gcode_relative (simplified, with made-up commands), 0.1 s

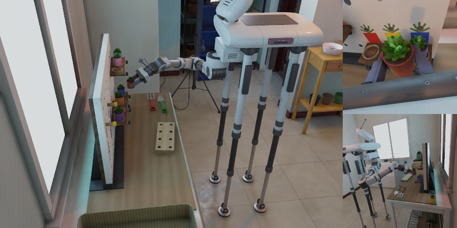R 764 -37 215, 85 30 -42, 34 -94 0, 47. Base. Camera 669 1679 1116, -8 -83 -55, -100 9 0

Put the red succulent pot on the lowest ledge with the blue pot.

G91 G1 X5.4 Y21.7 Z-4.9 A-0.1 B0.0 C1.6 S42.9
